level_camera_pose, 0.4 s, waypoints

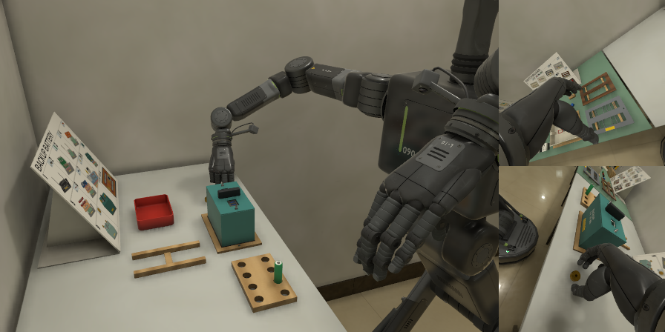R -69 596 1106, 0 100 0, 6 0 -100, 42, tips 15 18 124, 24 75 125, 6 75 125, -10 40 66, -22 39 58. L 183 287 395, 0 100 0, 91 0 42, 96, tips 15 12 123, 21 -106 124, 4 -106 125, -13 -107 122, -28 -104 102. Base. Camera 627, 0 42 91, 100 0 0
R483649526500600500506500400042t500500500i500500500m500500500r500500500l500500500 L546572349500600500591500542096t500500500i500500500m500500500r500500500l500500500 B500500500

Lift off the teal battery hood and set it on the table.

R483623524500600500499500400042l501500501
